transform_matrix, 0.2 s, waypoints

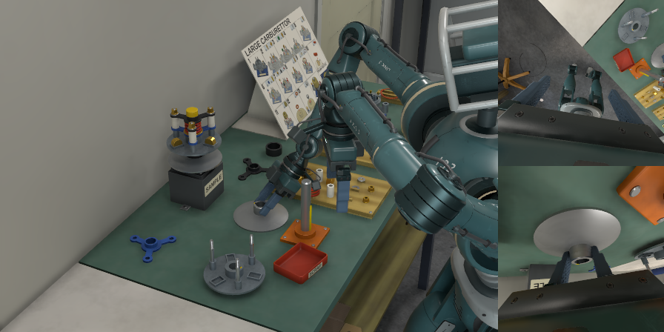R 453 -387 32, 62 15 -77, -23 97 0, 38. L 340 93 393, 0 0 -100, 0 -100 0, 110. Base. Camera 566 1320 1198, -4 -85 -52, -100 6 -2
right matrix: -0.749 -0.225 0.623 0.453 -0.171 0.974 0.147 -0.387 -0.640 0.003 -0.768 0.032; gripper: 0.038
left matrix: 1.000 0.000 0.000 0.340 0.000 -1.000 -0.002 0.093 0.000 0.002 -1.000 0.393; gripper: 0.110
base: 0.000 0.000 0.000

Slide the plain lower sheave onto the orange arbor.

right matrix: -0.749 -0.225 0.623 0.453 -0.171 0.974 0.147 -0.387 -0.640 0.003 -0.768 0.042; gripper: 0.000
